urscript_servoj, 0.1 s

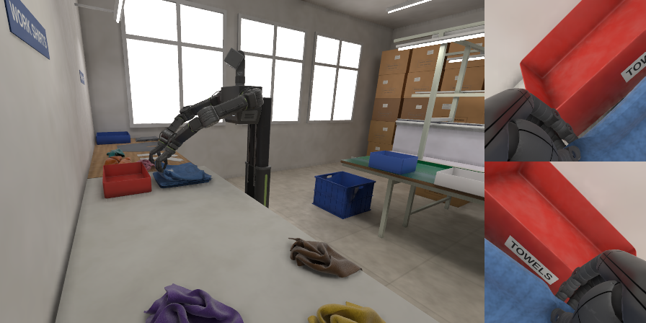R joints 63 43 -97 86 34 -46 70, 569 -212 110, -5 0 -100, 100 1 -5, 3, tips 13 36 102, 18 52 105, 3 51 104, -10 48 103, -23 49 92. L joints 73 8 -114 71 40 -55 92, 568 -12 111, -4 0 -100, -100 0 4, 0, tips 14 -36 102, 18 -48 105, 3 -48 104, -11 -44 103, -23 -44 92. Torso joints 883. Base. Camera 827 1400 514, -48 -84 -24, -87 49 3
servoj([1.1001, 0.7509, -1.6905, 1.4963, 0.5989, -0.7986, 1.2153]) # right
rq_move(245) # right
set_thumb([0.013, 0.036, 0.102]) # right
set_index([0.018, 0.052, 0.105]) # right
set_middle([0.003, 0.051, 0.104]) # right
set_ring([-0.010, 0.048, 0.103]) # right
set_little([-0.023, 0.049, 0.092]) # right
servoj([1.2679, 0.1404, -1.9817, 1.2457, 0.6916, -0.9553, 1.6107]) # left
rq_move(255) # left
set_thumb([0.014, -0.036, 0.102]) # left
set_index([0.018, -0.048, 0.105]) # left
set_middle([0.003, -0.048, 0.104]) # left
set_ring([-0.011, -0.044, 0.103]) # left
set_little([-0.023, -0.044, 0.092]) # left
set_torso([0.883])
set_base([0.000, 0.000, 0.0000])

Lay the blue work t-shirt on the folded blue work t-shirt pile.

servoj([1.1408, 0.8154, -1.6761, 1.6226, 0.6039, -0.8621, 1.2272]) # right
rq_move(255) # right
set_thumb([0.014, 0.047, 0.097]) # right
set_index([0.017, 0.041, 0.101]) # right
set_middle([0.003, 0.047, 0.103]) # right
set_ring([-0.010, 0.047, 0.102]) # right
set_little([-0.023, 0.050, 0.092]) # right
servoj([1.3358, 0.1805, -1.9749, 1.3750, 0.7091, -1.0271, 1.6381]) # left
set_thumb([0.015, -0.049, 0.097]) # left
set_index([0.017, -0.036, 0.100]) # left
set_middle([0.003, -0.045, 0.103]) # left
set_ring([-0.010, -0.043, 0.103]) # left
set_little([-0.023, -0.045, 0.092]) # left
set_torso([0.882])
set_base([0.000, 0.000, 0.0001])
